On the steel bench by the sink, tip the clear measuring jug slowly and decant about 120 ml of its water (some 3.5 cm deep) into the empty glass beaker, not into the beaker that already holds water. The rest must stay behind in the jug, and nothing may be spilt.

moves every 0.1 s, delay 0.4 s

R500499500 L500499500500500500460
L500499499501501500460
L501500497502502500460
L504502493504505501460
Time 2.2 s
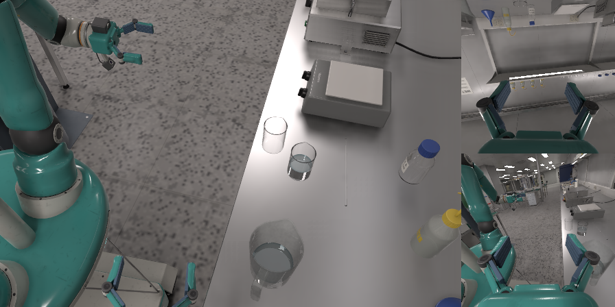C553 R476639299503507600599516496096e412599250 L454639437599507485515489598096e397580399

L508505487507508503460
L510508481510511504463
R499499500 L511509477513513504500
L510510475513515503500
L509511474513515503500
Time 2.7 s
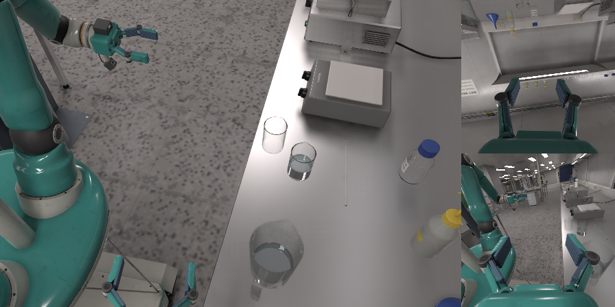C553 R476639299503507600599516496096e412599250 L456641434597510479523483596052e396580400

L509512473513515502500
L508511472513515502500
L507511473513514501500
L507511473513514501500
L507512472512515500500
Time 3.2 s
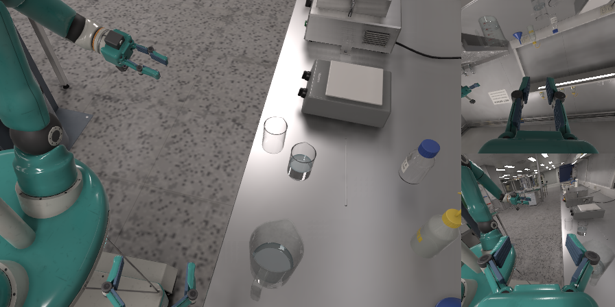C553 R476639299503507600599516496096e412599250 L462647420588523458548464580030e392580400

L506512472512515500500
L506512473513515500500
L506511472513515499500
L507511472512515498500
L507512473512515498500
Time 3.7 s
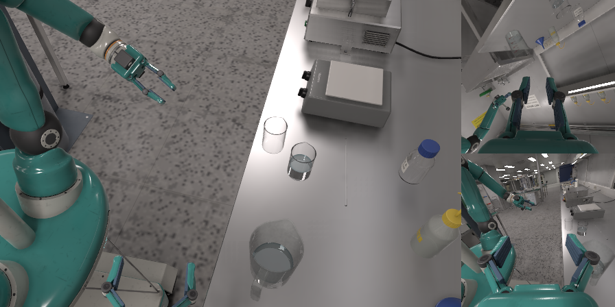C553 R476639299503507600599516496096e412599250 L466654405574536443567448554030e389580403

L507512473513514497500
L507511472513514497500
L507511472512514496500
L507511473512514496500
L508512473513514496500
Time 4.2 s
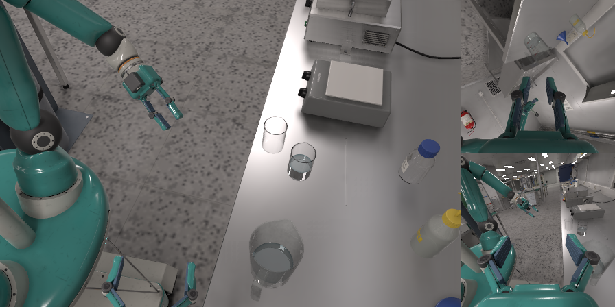C553 R476639299503507600599516496096e412599250 L470661390558549435575437519030e389582409

L508511472513513495500
L508511471513513494500
L508511472513513494500
L509511472513512494500
L509511472513512493500
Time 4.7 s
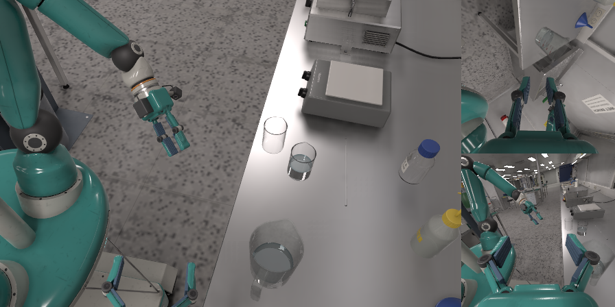C553 R476639299503507600599516496096e412599250 L475668375545561435571431484030e396584414

L509511472513512492500
L509511472513512491500
L509511473512511491500
L510511473512511491500
L510511473512511490500
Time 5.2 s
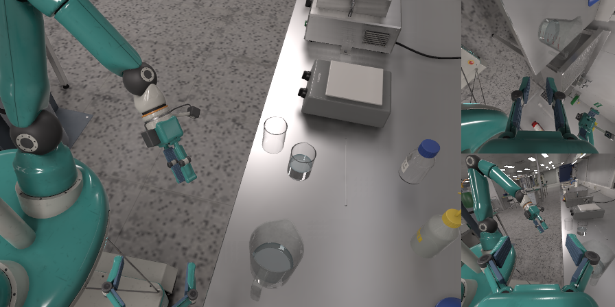C553 R476639299503507600599516496096e412599250 L480675359538572442554432451030e408585413

L510510474512511489500
L510509475512510488500
L510509476512510488500
L511509476511510488500
L512509477511510487500
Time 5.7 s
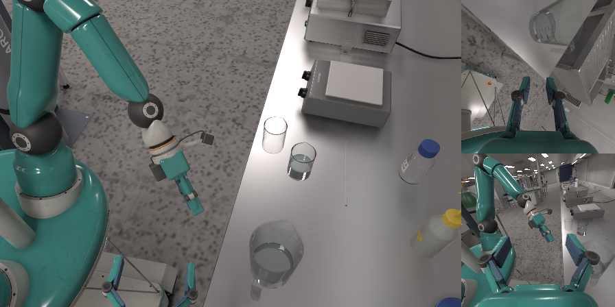C553 R476639299503507600599516496096e412599250 L486682344540577451529438427030e422587405

L511509478510510486500
L511509479510509486500
L512509480510509486500
L512509481510510486500
L512509482509510486500
